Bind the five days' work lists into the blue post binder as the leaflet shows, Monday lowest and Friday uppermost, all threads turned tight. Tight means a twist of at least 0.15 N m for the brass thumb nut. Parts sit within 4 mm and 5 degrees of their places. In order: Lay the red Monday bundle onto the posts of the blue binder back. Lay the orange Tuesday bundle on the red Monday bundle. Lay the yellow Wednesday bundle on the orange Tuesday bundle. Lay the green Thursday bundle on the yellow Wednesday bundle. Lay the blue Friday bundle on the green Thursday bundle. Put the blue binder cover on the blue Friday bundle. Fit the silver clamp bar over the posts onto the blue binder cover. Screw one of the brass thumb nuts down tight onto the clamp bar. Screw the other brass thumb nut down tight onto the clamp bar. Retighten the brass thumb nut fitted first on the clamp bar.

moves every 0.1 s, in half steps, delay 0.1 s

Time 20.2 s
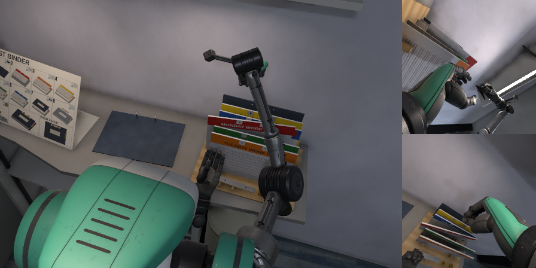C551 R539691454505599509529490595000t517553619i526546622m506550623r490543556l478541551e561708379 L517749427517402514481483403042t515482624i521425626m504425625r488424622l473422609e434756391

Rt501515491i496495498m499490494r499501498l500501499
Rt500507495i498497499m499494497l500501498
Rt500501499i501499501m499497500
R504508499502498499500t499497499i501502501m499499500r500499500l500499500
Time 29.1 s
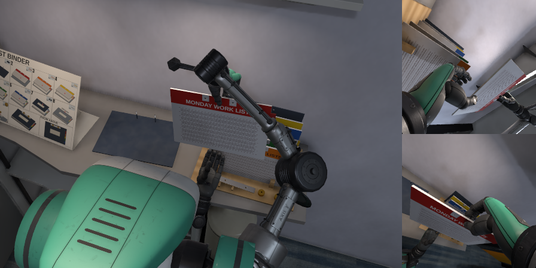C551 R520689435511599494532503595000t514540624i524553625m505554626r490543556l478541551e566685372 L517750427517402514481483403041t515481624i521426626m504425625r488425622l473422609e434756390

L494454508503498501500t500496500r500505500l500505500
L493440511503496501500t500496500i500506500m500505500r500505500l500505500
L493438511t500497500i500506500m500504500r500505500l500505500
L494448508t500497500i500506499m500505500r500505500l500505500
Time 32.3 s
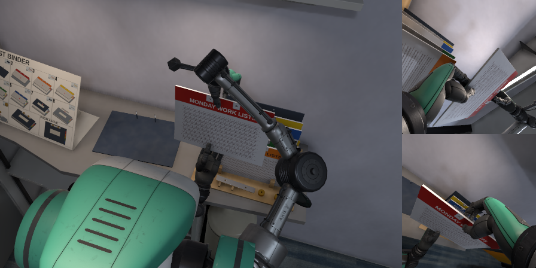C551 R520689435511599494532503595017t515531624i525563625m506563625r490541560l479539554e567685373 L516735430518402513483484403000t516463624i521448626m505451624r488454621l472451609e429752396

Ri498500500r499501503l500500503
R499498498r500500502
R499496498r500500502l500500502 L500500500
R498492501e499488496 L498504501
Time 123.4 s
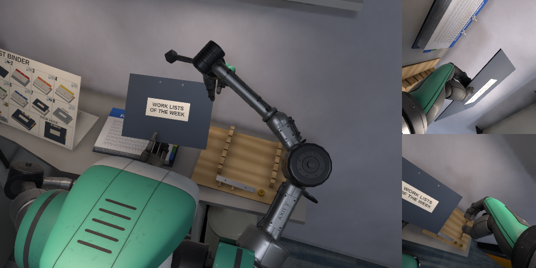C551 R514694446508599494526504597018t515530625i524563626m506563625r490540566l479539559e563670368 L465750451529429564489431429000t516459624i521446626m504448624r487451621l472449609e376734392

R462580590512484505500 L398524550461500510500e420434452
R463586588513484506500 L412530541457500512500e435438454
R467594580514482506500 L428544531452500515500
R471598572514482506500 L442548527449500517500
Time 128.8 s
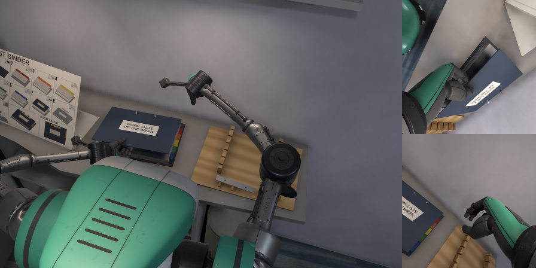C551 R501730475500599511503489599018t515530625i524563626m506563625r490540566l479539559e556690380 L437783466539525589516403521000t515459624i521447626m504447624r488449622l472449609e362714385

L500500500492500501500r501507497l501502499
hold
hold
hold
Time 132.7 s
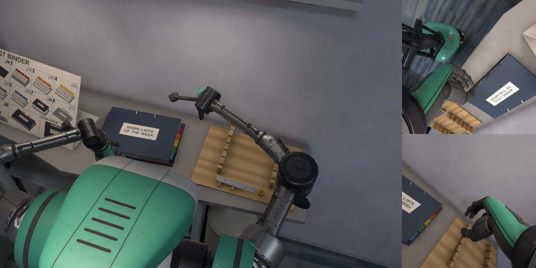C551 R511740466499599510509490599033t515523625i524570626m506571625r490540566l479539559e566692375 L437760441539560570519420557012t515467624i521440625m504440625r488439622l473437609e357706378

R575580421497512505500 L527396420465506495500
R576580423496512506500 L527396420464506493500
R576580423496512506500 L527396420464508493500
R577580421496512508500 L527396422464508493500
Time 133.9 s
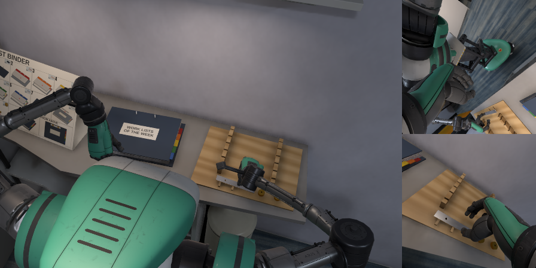C551 R546782430490599508528495596033t515523625i524570626m506571625r490540566l479539559e596709338 L450715404551582526521459589012t515467624i521440625m504440625r488439622l473437609e363693385

hold
hold
R500500500 L500498500
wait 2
R499512498
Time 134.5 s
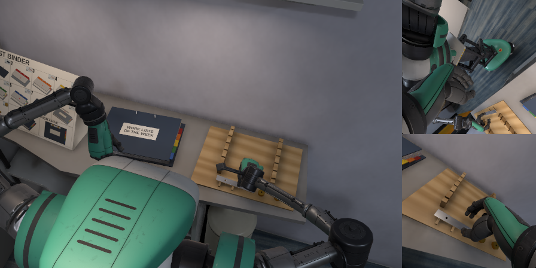C551 R546782430490599508528495596033t515523625i524570626m506571625r490540566l479539559e596709339 L450715404551582526521459589012t515467624i521440625m504440625r488439622l473437609e363693385

R497526497501500502500
R497538497
R499540498503500501500
R499532498 L500500500
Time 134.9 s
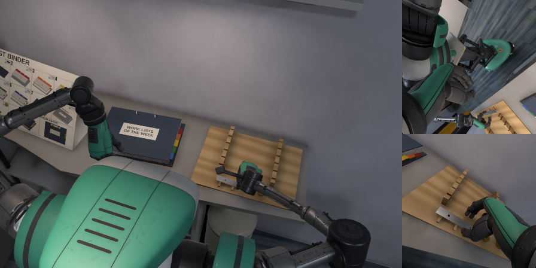C551 R546789429489599509528495596033t515523625i524570626m506571625r490540566l479539559e596712339 L450715404551582526521459589012t515467624i521440625m504440625r488439622l473437609e363693385

R499522498
R500510500
hold
hold
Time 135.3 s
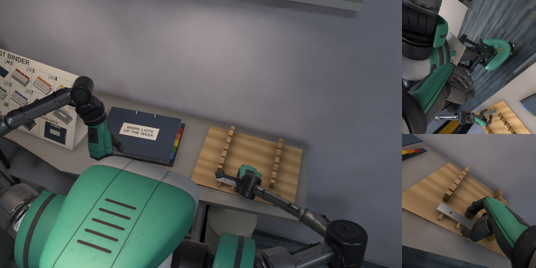C551 R546792429489599509528494596033t515523625i524570626m506571625r490540566l479539559e595713340 L450715404551582526521459589012t515467624i521440625m504440625r488439622l473437609e363693385

hold
R500500500
R502502499
R502504499
R500504500
R499504498
R499506498
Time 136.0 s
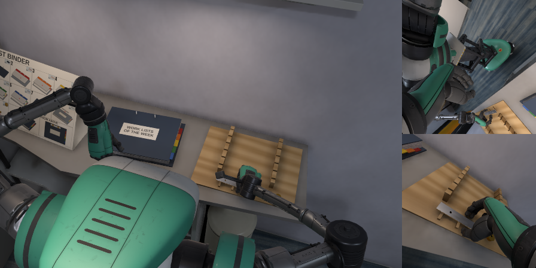C551 R546793429489599509528494596033t515523625i524570626m506571625r490540566l479539559e595714340 L450715404551582526521459589012t515467624i521440625m504440625r488439622l473437609e363693385

R500506500
R500500500
hold
hold
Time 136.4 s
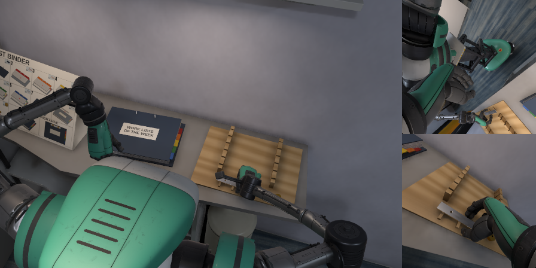C551 R546793429489599509528494596033t515523624i524570626m506571625r490540566l479539559e595714340 L450715404551582526521459589012t515467624i521440625m504440625r488439622l473437609e363693385

hold
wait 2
R500500500498500501500
R500498500
hold
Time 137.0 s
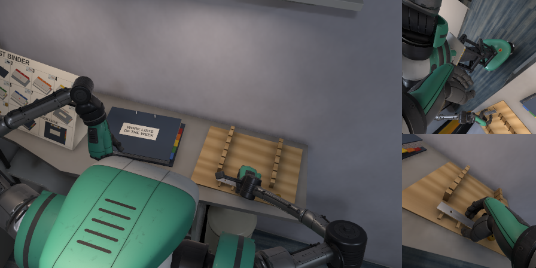C551 R546793429489599508528495596033t515523625i524570626m506571625r490540566l479539559e595714340 L450715404551582526521459589012t515467624i521440625m504440625r488439622l473437609e363693385

hold
hold
Rt500503500i500496500m500498500
Rt500506500i500494500m500495500
Ri500494500
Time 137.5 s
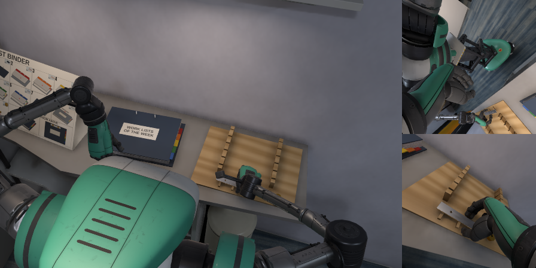C551 R546793429489599508528495596027t515526625i524567626m506569625r490540566l479539559e595714340 L450715404551582526521459589012t515467624i521440625m504440625r488439622l473437609e363693385

Rt500505500i500494500m500495500
Rt500505500i500494500m500495500
Rt500499500i500498500m500495500
Rt500501499i500497499m500499500
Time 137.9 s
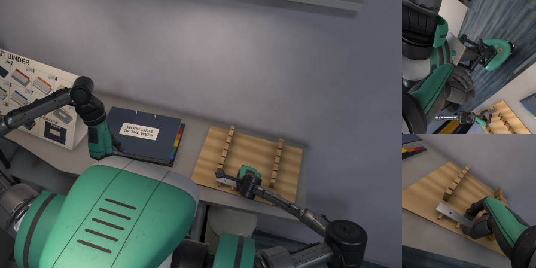C551 R546793429489599508528495596019t515528625i524563626m506563626r490540566l479539559e595714340 L450715404551582526521459589012t515467624i521440625m504440625r488439622l473437609e363693385

Rt501509498i499494498m500498499r500500499
Rt501517496i499492498m500496498r500500497l501500498
Rt502520494i498491497m500493497
Ri498490497r500500497l501500497
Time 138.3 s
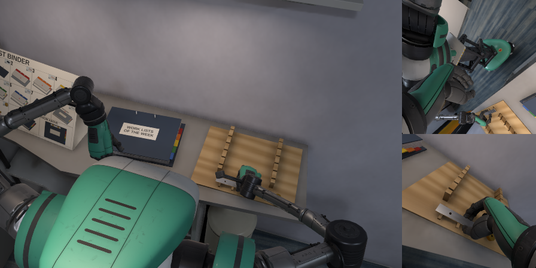C551 R546793429489599508528495596017t515530624i524562626m506563625r490540564l479539558e595714340 L450715404551582526521459589012t515467624i521440625m504440625r488439622l473437609e363693385

Ri498489496m499492496r500500497
Rr500500497l501500497
Rr500500497
hold
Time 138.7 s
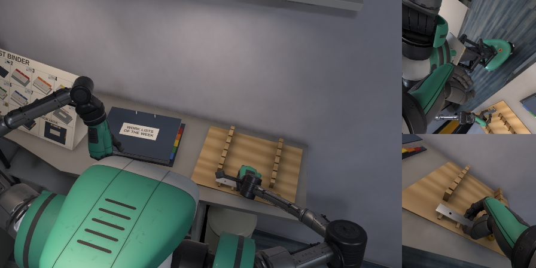C551 R546793429489599508528495596017t515530624i524561626m506563625r490540561l479539555e595714340 L450715404551582526521459589012t515467624i521440625m504440625r488439622l473437609e363693385

Ri499490497m500493498r500501497l500500498
R500496500
R500492500
R500478500m500492497r500501498l500501499
R498462501499498498500
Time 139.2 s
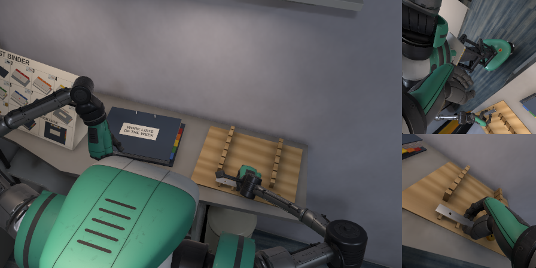C551 R546792429489599508528495596017t515530624i524561626m506563625r490541558l479539553e595713339 L450715404551582526521459589012t515467624i521440625m504440625r488439622l473437609e363693385

R498440501498496494500
R498418501499494490500r499502499l500501499
R498400501499494490500
R497394499497494490500e503458495
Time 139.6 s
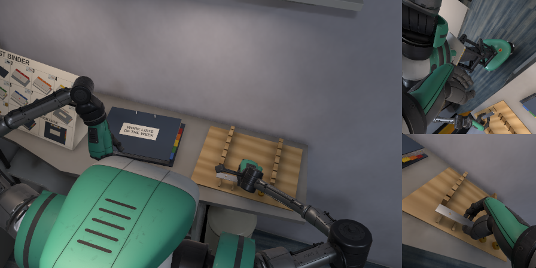C551 R546779429493599508525494597017t515530624i525561626m507563625r490542556l478541551e597708338 L450715404551582526521459589012t515467624i521440625m504440625r488439622l473437609e363693385

R498392501498494492500e504456492
R498392501498494492500e499458498
R498404501498494494500
R498422501498496494500
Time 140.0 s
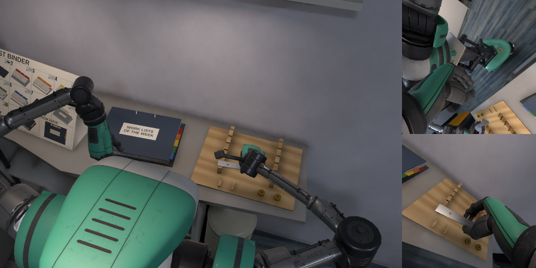C551 R546758429499600506521494598017t515530624i525561626m507563625r490543556l478541551e597700336 L450715404551582526521459589012t515467624i521440625m504440625r488439622l473437609e363693385

R500450500
R500476500
R500492500t504518494l500501500
hold
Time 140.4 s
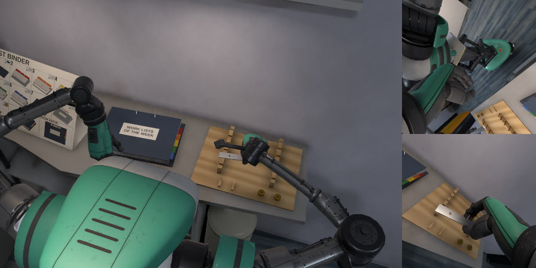C551 R546749429501600506520494598017t515530624i525561626m507563625r490543556l478541551e597698336 L450715404551582526521459589012t515467624i521440625m504440625r488439622l473437609e363693385

hold
hold
B502507500
R500500500 B504518500
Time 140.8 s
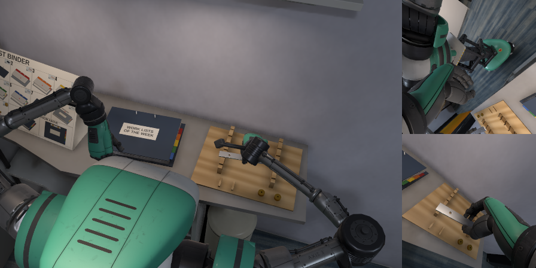C551 R546749429501600506520494598017t516530624i525562626m507563625r490543556l478542551e597698336 L450715404551582526521459589012t515467624i521440625m504440625r488439622l473437609e363693385

B508532500
B511543501
B514554501
B515561501
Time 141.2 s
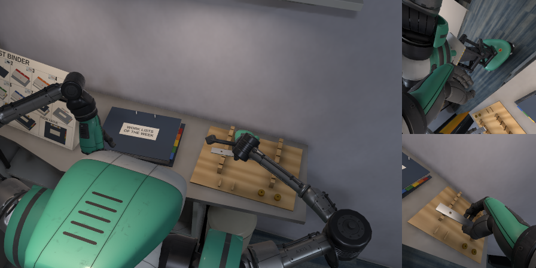C551 R537749434500600506520494598017t516530624i525562626m507563625r490543556l478542551e587698342 L441714408550582526521459589012t515467624i521440625m504440625r488439622l473437609e353693390

B516565501
Rt501518494i497489496 B516566501
B516565501
B515560500
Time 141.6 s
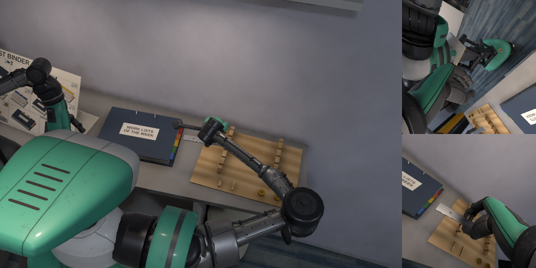C551 R512749447501600506519494598017t516530624i524562626m507563625r490543556l478542551e564698354 L417715421551582526520459589012t515467624i521440625m504440625r488439622l473437609e330693402

B513553500
B510543500
B508530501
B504516501
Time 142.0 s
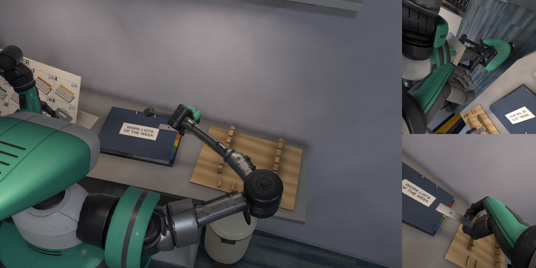C551 R490749459501600505519494598017t515530624i523562626m506563625r490543556l478542551e542698366 L394715433551582526520459589012t515467624i521440625m504440625r488439622l473437609e307693414

hold
hold
hold
hold
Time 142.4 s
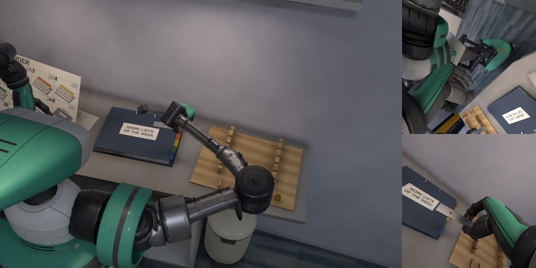C551 R489749459501600506519494598017t515530624i523562626m506563625r490543556l478542551e540698367 L394715433551582526520459589012t515467624i521440625m504440625r488439622l473437609e306693414

hold
R496500501 L496502501
R500510500e503532501 L500510500e504526511
R502528499e504566505 L504526499e509558520
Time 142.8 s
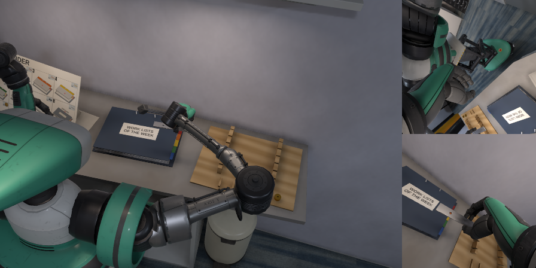C551 R488749459501600506519494598017t515530624i523562626m506563625r490543556l478542551e540700367 L393715434551582526520459589012t515467624i521440625m504440625r488439622l473437609e306694415

R504550499498500501500e504594507 L503544501498500501500e511584528
R501560502e504602507 L501556504e513596529
R501560502e504600505 L499558504e512594526
R500554500e502590506 L499556503e512586524
